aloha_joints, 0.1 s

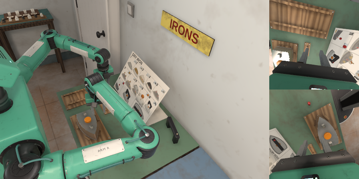R joints 88 14 -82 114 -89 98 27, 424 39 144, 1 0 -100, -96 29 -1, 47. L joints 99 49 -96 110 95 -89 -31, 549 231 139, 0 1 -100, 100 -2 0, 39. Torso joints 579. Base. Camera 201 -642 936, 41 62 -67, 85 -52 4
[1.732, 0.861, -1.678, 1.920, 1.665, -1.552, -0.536, 0.35, 1.534, 0.240, -1.423, 1.989, -1.558, 1.715, 0.471, 0.43, 0.579, 0.000, 0.000, 0.000]

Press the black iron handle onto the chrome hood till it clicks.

[1.728, 0.862, -1.680, 1.921, 1.661, -1.548, -0.536, 0.35, 1.567, 0.343, -1.428, 1.925, -1.536, 1.704, 0.314, 0.43, 0.582, 0.000, 0.000, 0.000]
